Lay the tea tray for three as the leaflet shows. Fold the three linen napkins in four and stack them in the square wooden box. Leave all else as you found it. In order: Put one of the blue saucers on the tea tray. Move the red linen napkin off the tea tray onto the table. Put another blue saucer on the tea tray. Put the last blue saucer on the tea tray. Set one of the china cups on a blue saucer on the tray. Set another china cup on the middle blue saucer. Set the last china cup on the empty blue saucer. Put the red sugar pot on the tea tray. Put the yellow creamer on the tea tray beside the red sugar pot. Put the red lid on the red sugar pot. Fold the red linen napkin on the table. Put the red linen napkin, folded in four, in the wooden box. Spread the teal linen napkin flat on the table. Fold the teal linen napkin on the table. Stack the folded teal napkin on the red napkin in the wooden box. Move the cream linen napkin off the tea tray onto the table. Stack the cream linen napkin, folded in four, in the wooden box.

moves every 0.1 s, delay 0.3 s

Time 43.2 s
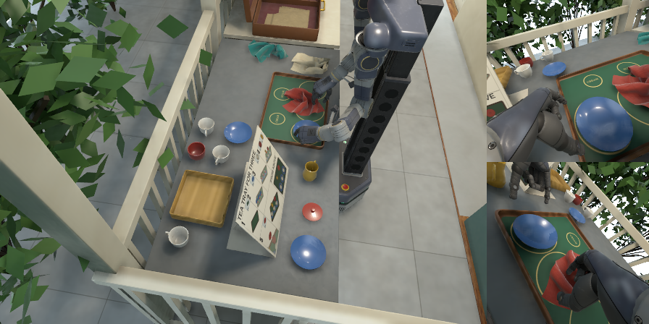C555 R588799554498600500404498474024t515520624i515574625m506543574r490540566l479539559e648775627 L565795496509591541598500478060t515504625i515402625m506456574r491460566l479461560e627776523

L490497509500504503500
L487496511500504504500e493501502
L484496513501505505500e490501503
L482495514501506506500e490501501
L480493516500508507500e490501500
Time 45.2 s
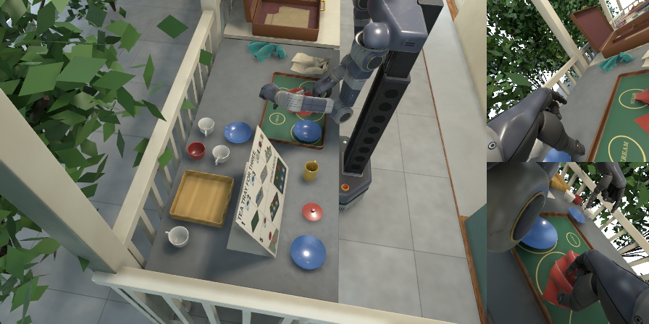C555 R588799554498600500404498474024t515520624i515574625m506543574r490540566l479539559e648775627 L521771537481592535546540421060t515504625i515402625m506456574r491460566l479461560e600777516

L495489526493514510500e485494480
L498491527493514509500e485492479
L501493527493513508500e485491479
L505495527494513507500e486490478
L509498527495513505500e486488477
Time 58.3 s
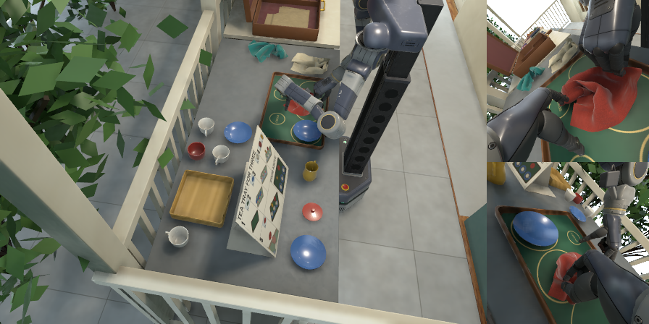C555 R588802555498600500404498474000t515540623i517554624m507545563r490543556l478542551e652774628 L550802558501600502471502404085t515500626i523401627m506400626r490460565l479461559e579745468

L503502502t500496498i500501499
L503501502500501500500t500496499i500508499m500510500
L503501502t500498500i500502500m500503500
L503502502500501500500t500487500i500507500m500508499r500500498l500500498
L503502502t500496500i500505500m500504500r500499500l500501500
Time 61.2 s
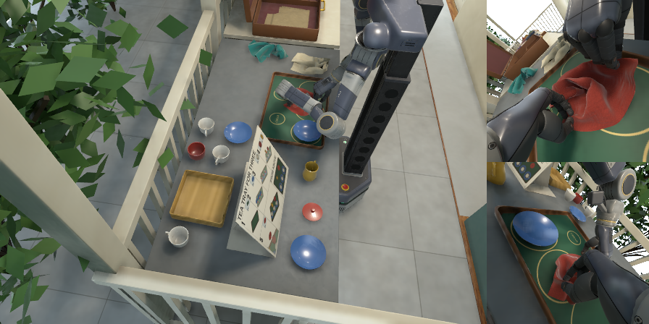C555 R588801555498600500404498474000t515540623i517554624m507545563r490543556l478542551e652774628 L553810560501600502466502406015t516465622i523436624m506434624r490460564l479461558e580749471

Lt502479493i499512497m500510497r500500497l501500497
Lt502484494m500509497r500500497l501499498
Li499506499r500500497l501499498
Lt501491497i499507498m499505499r500500497l500500498
Lt501490496i499508497m499505498r500500497l500500498
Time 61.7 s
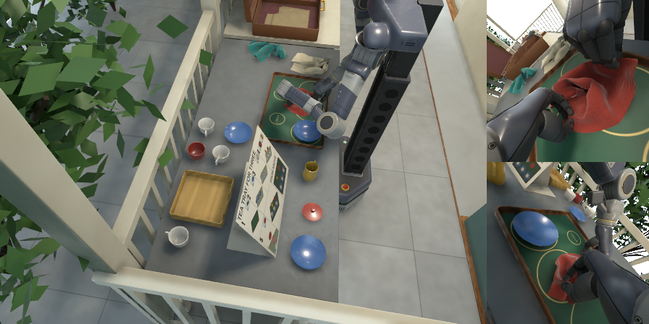C555 R588802555498600500404498474000t515540623i517554624m507545563r490543556l478542551e652774628 L553810560501600502466502406000t516454619i523441623m506441622r490460562l479460556e580749471

Lt501489496i499509497m499506498l500500498
Lt501489495i499509497m500507498r500499498l500499498
hold
Lt502488495i498509497l500499499
Li498509497m500506497r499499499l500499499
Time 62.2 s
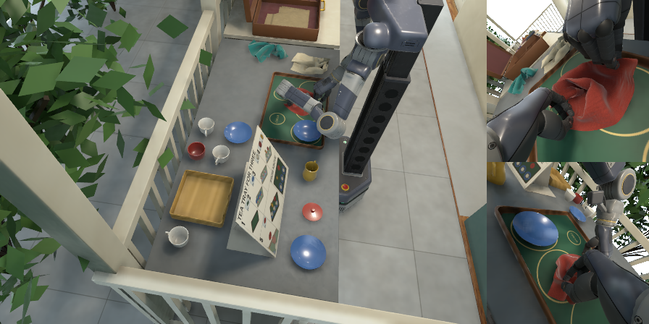C555 R588801555498600500404498474000t515540623i517554624m507545563r490543556l478542551e652774628 L553810560501600502466502406000t516453620i523442624m506444623r490460558l479459552e580749471

Lt502487494i498510497
Lm499507497r500499499
Lt502486494m499507497r500498499
Li499511496
R501499501 L500498500m500507497
R501497501 L500496500499499500500t502485493i498511496
R501495501 L500491500499498500500m500507497
R500493501 L499486499500497500500i498509497m500508497
R501492502 L498483498500496500500
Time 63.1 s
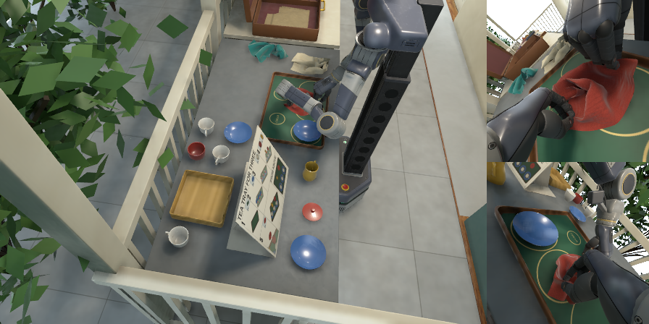C555 R588801555498600500404498474000t515540623i517554624m507545563r490543556l478542551e652774628 L553809560501600502467502406000t516453621i524445624m506446623r490457556l478458551e579748471

R501491502 L498482498500496500500
R501491502 L498482499500496500500t499508505i500502501m500500503r500503510l501503509e499492494
R500491502 L498482499500496500500i500503501e498491494
R500491502 L498482499500496500500t499506504i500504500m500501502
R500492502 L499484498500496500500t499498499i498506498m500503499r500500502l500500501
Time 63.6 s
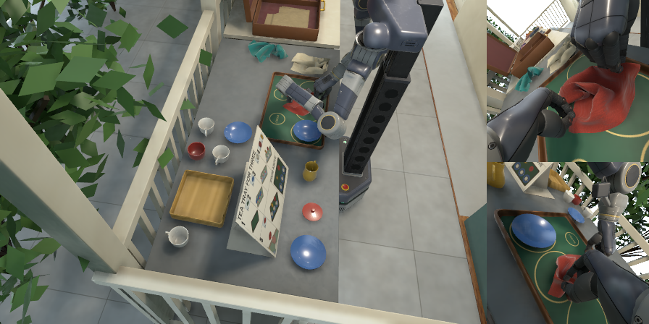C555 R588797555498600500404498474000t515540623i517554624m507545563r490543556l478542551e650775627 L551800559501600501474502404000t516451621i524445625m506449623r490458558l479459553e579745468

R501494502 L500489499t499500499i499504498m500502499r500500497l500500497
L500495500t499500500
Lt499500500i499504499r500500497
Li499503499r500499498l500499498
Lt500501500m499500500
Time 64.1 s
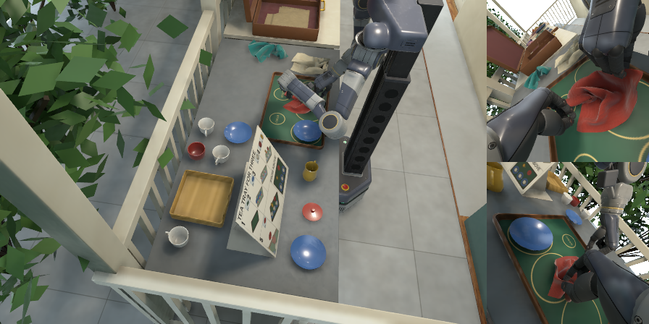C555 R588793556498600500404498474000t515540623i517554624m507545563r490543556l478542551e647776627 L550794558501600502478502402000t516453623i525446626m506450625r490460563l479461557e579743466

L502500501500501500500r500499499
L502500501500502500500i499503499
R501501500 L502502501500504500500t500502500i499502499m500498500l501500500
R501502500 L502503502500506500500t500505501i499500500m500497501r500500502l500500502
R501503500 L503503502500507500500t500513501i500494500m500490501r500501505l500500503
R501503500 L503503502500508501500t500509501i500497500m500494501
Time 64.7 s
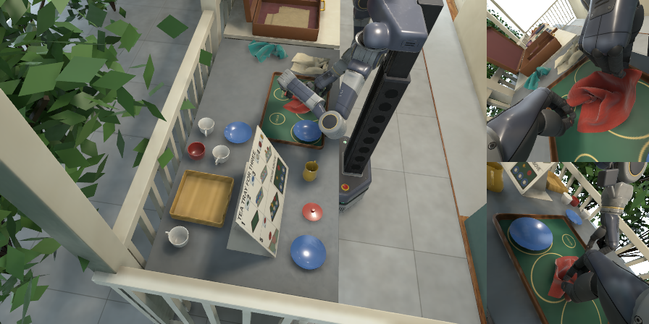C555 R588794556498600500404498474000t515540623i517554624m507545563r490543556l478542551e647776627 L550794558501600502475502403000t516454623i524446626m505450625r490459561l479460555e579743467

R501502501 L503504502500508501500t500511500i500492500m501491500r500500502l500500502
R501502501 L503504502500508500500t499504500i500497500m501497500r500500501
R501503500 L503504502499508500500t499508501i500493500m501493500l500501501
R501503499 L503504502500508500500t499503501i500497500m500497500
R501502500 L502504502500507500500t500506501i500494500m500494500
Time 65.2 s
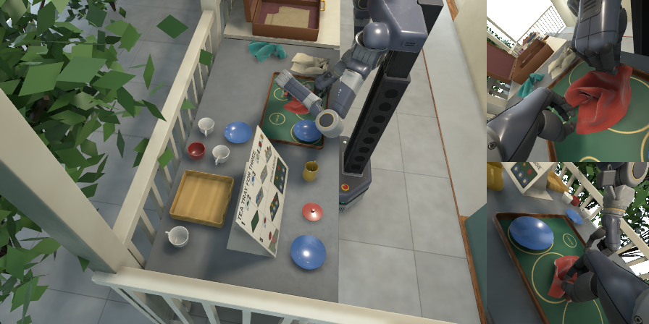C555 R588795556498600500404498474000t515540623i517554624m507545563r490543556l478542551e649775627 L551796559500600502463502407011t516466624i524440626m506440626r490460565l478460558e575743469

R501502500 L503503502500508500500t500501500i500498500m500499500
R501503500 L503503502500508500500t500505500i500494500m500495500l501500500
R501503500 L503504502500508500500t500501500i500499500m500499500
R501503500 L503504502499508501500t500506500i500494500m500494500
R501502500 L503504502499508501500t500502500i500499500m500499500
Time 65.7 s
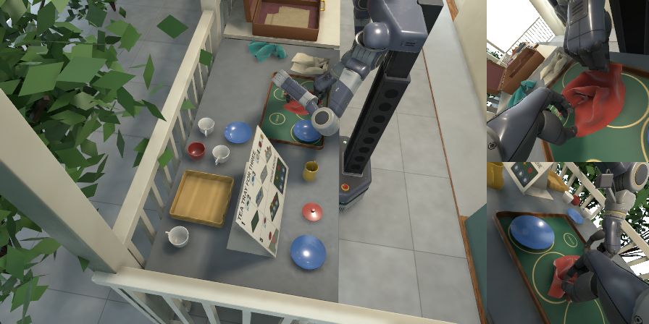C555 R588797556498600500404498473000t515540623i517554624m507545563r490543556l478542551e649775627 L553799560501600501449502414023t515472625i524434626m506434626r490460566l478461559e572743472

R501502500 L503504502500508500500t500507500i500494500m500493500e492497505
R501503500 L503503502500507500500t500501500i500499500m500499500
R501503500 L503503502500507500500t500507500i500493500m500493500
R501502500 L503504502500508500500t500501500i500499500m500499500
R500502500 L503504502500508500500t500507500i500493500m500493500
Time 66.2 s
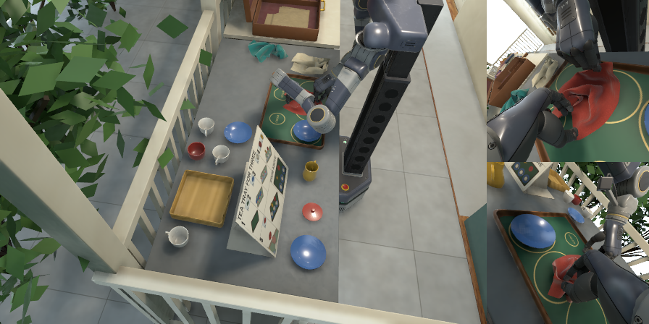C555 R588798555498600500404498473000t515540623i517554624m507545563r490543556l478542551e651774627 L554801561501600501436501423036t515478625i524428626m506428626r490460566l479461559e568742475

R500503500 L503504502500508500500t500501500i499499500m500499500
L502505501500506500500t500506500i499495500m500495500
R501501501 L502506501500504500500i500497500
R501501501 L502508501500503501500
L501509501
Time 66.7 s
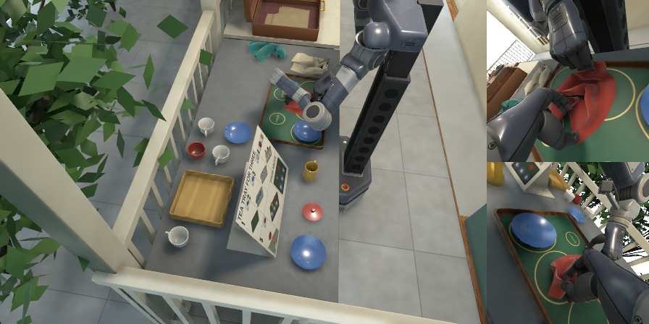C555 R588800555498600500404498473000t515540623i517554624m507545563r490543556l478542551e651774627 L555803561501600501426501433046t515484625i524422626m506422626r490460566l479461559e565743478

L501509501
L501509500
L501507500
L501504500
L501502500
